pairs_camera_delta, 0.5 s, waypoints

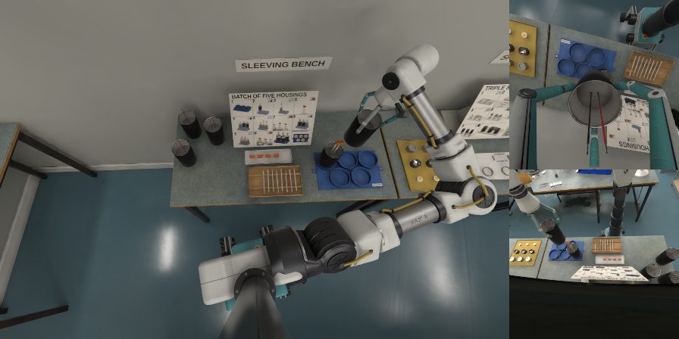R 427 -176 895, -1 36 93, -97 -24 9, 83, tips 0 -46 199, 42 25 200, -41 25 200. Base. Camera 1158, -1 -36 -93

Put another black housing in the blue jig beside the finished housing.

position x=+58 y=+36 z=+107 rotation rx=-0.1 ry=+3.7 rz=+7.2 grip=-15 thumb thumb_x=+0 thumb_y=+19 thumb_z=-2 index index_x=-28 index_y=-16 index_z=-6 middle middle_x=+29 middle_y=-14 middle_z=-6 | base forward=+0 left=+0 turn_left=+0.0
